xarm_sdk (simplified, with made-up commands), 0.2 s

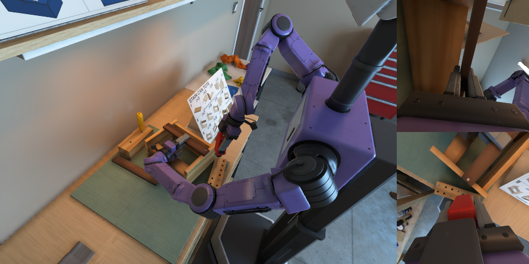R 355 28 226, 20 16 -97, 63 -78 0, 46. L 529 14 145, -21 -98 0, 0 0 100, 16. Base. Camera 218 633 874, 27 -66 -70, -89 -45 9
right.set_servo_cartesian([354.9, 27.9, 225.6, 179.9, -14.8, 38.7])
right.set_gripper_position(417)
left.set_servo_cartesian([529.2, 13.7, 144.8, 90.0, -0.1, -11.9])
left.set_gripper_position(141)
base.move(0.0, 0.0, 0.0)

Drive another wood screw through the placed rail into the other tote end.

right.set_servo_cartesian([355.1, 28.0, 241.1, 179.9, -14.8, 38.7])
right.set_gripper_position(327)
left.set_servo_cartesian([529.4, 13.9, 143.7, 90.1, -0.2, -11.9])
left.set_gripper_position(3)
base.move(-0.1, 0.0, 0.0)
